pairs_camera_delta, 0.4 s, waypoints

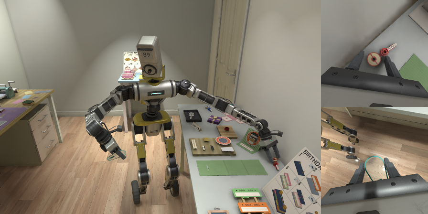R -200 235 1091, 46 67 59, 49 36 -79, 54. L 682 304 1290, 34 93 -10, -82 25 -51, 59. Base. Camera 1657, -1 -90 -43

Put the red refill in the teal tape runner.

R: position x=+0 y=+0 z=+0 grip=-6 | L: position x=+0 y=+2 z=+1 rotation rx=+0.4 ry=-0.2 rz=+0.3 grip=-25 | base forward=+0 left=+0 turn_left=+0.0
